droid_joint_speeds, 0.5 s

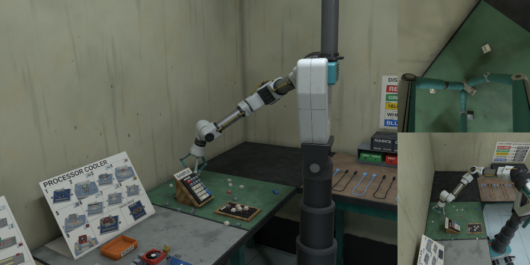R joints 65 46 -100 73 66 -43 -141, 696 -377 16, 33 1 -94, -94 -2 -33, 10, tips 0 -5 167, 14 7 167, -13 6 167. Torso joints 506. Base. Camera -156 1266 724, 42 -88 -24, -91 -42 -6

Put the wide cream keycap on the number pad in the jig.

[-0.05, 0.21, -0.04, 0.64, -0.42, -0.28, 0.88, 0.96, 0.000, 0.000, 0.000, 0.000, 0.000, 0.000, 0.000, 0.000, 0.000, -0.001, 0.000, 0.000, 0.000]
